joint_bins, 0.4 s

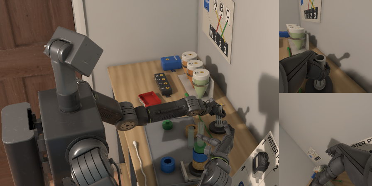R joints 19 29 -12 117 -87 42 -139, 486 -65 1165, -13 99 1, 98 13 16, 81, tips 13 -10 103, 18 89 104, 3 90 105, -11 90 102, -24 88 86. L joints 38 19 -14 54 -6 -37 97, 733 349 894, 68 -30 -67, -41 -91 -1, 0, tips 13 -38 102, 19 -43 103, 4 -43 103, -9 -36 46, -18 -35 43. Torso joints 779. Camera -10 -1100 2014, 21 83 -52, 96 -27 -5

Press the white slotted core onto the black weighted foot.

128 128 128 128 128 128 128 255 128 128 128 128 128 128 128 128 128 128 128 128 128 128 128 129 128 128 126 128 129 128 0 130 126 125 129 126 130 128 127 129 128 128 128 128 128 128 128
